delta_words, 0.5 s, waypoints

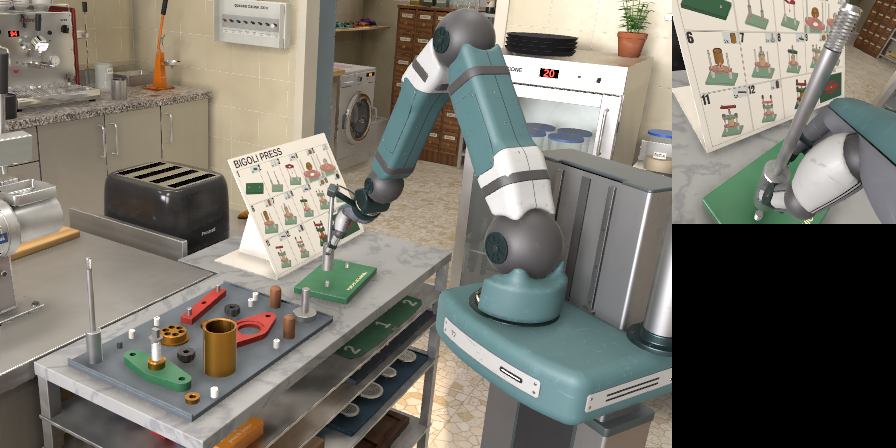R 17 557 1450, -42 91 1, 1 0 100, 11, tips 16 28 124, 15 63 125, 7 45 64. Base. Camera 670, 2 33 94, 100 -6 0

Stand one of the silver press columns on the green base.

R right 2 down 28 near 4 close 11t502520494i503482494m500500500 B500500500
